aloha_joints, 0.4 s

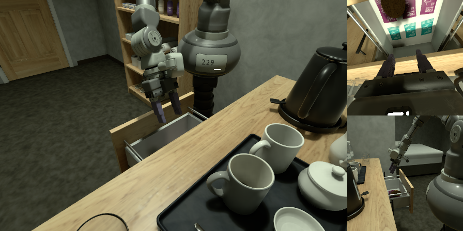R joints 50 61 29 98 5 20 -86, 545 -170 253, 32 32 -89, -71 71 0, 57. Torso joints 155. Camera 1004 -140 602, -79 -3 -61, -5 100 1
[0.866, 1.058, 0.503, 1.709, 0.093, 0.348, -1.496, 0.61, 0.155]

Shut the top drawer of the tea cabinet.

[0.911, 1.043, 0.511, 1.743, 0.085, 0.353, -1.518, 0.61, 0.155]
